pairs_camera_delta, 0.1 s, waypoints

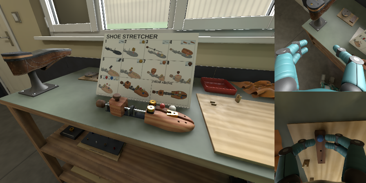R 656 87 310, -1 89 46, -31 43 -85, 22, tips 0 -20 130, 12 19 130, -12 19 131. L -395 -127 231, -23 43 87, 93 -17 33, 69, tips 0 44 145, 12 -43 147, -12 -43 147. Base. Head -7 28. Camera 254, 0 -89 -46

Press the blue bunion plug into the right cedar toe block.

R: position x=-1 y=+9 z=+4 rotation rx=+0.3 ry=-0.2 rz=+0.0 grip=+1 thumb thumb_x=+0 thumb_y=+0 thumb_z=+0 index index_x=+0 index_y=-1 index_z=+0 middle middle_x=+0 middle_y=-1 middle_z=+0 | L: position x=+0 y=+0 z=+0 grip=+1 thumb thumb_x=+0 thumb_y=+0 thumb_z=+0 index index_x=+0 index_y=+0 index_z=+0 middle middle_x=+0 middle_y=+0 middle_z=+0 | base forward=+0 left=+0 turn_left=+0.0 | head pan=+0.8 tilt=+0.0
